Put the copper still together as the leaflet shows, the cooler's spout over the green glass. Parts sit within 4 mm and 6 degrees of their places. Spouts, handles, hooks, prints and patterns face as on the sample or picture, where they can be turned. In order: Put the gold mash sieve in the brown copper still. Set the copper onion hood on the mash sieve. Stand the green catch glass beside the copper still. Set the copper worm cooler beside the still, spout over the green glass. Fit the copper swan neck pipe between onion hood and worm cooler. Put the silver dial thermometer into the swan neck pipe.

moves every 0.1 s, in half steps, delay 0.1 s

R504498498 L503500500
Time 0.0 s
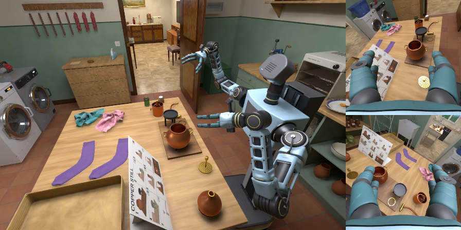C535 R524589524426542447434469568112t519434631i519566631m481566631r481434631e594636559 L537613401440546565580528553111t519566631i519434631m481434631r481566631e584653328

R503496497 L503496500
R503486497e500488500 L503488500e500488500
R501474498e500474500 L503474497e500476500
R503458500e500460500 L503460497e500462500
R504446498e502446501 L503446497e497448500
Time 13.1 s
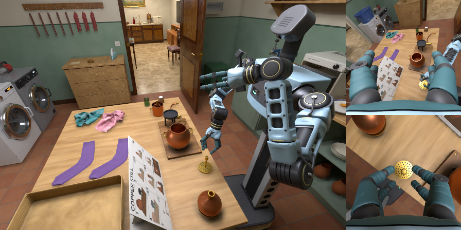C535 R545677416476592469421500561034t519475631i519525631m481525631r481475631e573639507 L537568401440546565580528553111t519566631i519434631m481434631r481566631e584607328

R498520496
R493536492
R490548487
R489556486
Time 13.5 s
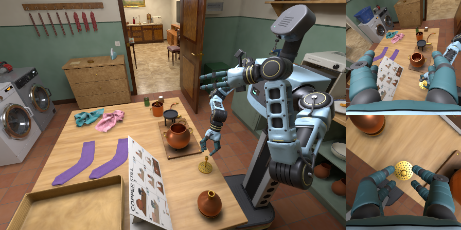C535 R544682415476592469421500561034t519475631i519525631m481525631r481475631e574640506 L537568401440546565580528553111t519566631i519434631m481434631r481566631e584607328

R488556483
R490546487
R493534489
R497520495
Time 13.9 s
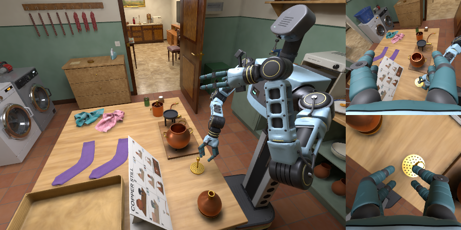C535 R542689412476592469421500561034t519475631i519525631m481525631r481475631e574641504 L537568401440546565580528553111t519566631i519434631m481434631r481566631e584607328

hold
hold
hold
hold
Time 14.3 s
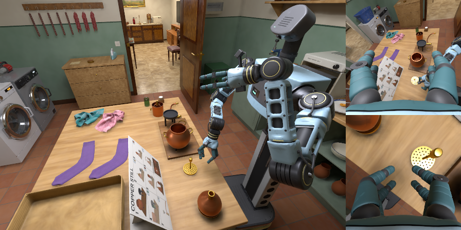C535 R542691412476592469421500561034t519475631i519525631m481525631r481475631e575641503 L537568401440546565580528553111t519566631i519434631m481434631r481566631e584607328

R493494502
R482486503
R465474505e476484501
R449464505
R431454509498498499500
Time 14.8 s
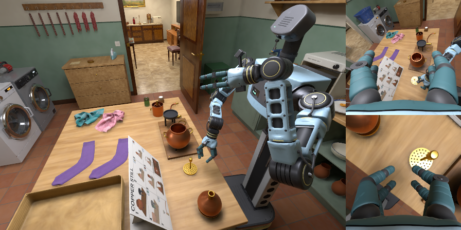C535 R538689412476592469421500561034t519475631i519525631m481525631r481475631e572639503 L537568401440546565580528553111t519566631i519434631m481434631r481566631e584607328

R418446509
R416446509
R424452508
R441466506
